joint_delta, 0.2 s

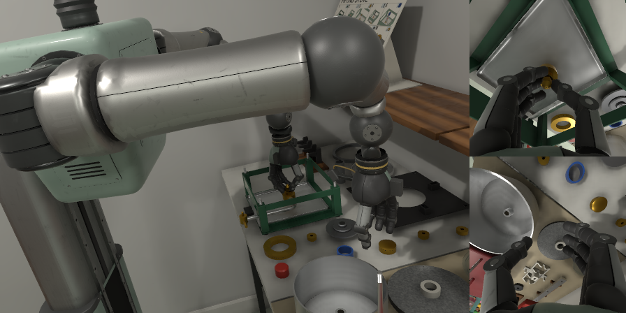R joints 93 5 -111 82 -70 6 115, 525 8 956, -1 -1 -100, 62 79 -2, 49, tips 0 -35 145, 23 32 146, 0 33 146, -23 33 147. L joints 84 75 -117 113 -60 -14 -87, 378 405 877, 0 0 -100, 84 -54 0, 12, tips 0 14 144, 23 -8 145, 0 -16 148, -23 -9 144. Torso joints 841. Base. Camera 338 -659 1448, -9 92 -38, 99 3 -17

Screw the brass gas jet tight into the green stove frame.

R500500500499500500500499t500499500i500500500m500500500r500500500 L517499478504506496225488t500493497i500499500m500509497r500500500 B500500500
